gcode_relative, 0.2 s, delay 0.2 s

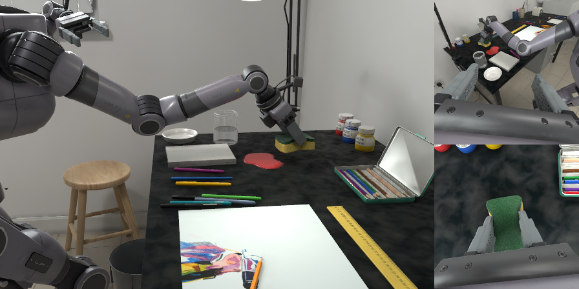R 589 -575 812, 50 -34 -79, -55 -83 1, 43. L 399 49 1062, -1 -94 -33, -97 9 -23, 94. Camera -412 -1098 1158, 74 59 -32, 62 -78 0

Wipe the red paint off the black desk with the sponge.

T1 G91 G1 X-15.0 Y33.9 Z-2.1 A-0.4 B0.0 C-1.0 S41.0
T2 G91 G1 X0.0 Y0.1 Z0.0
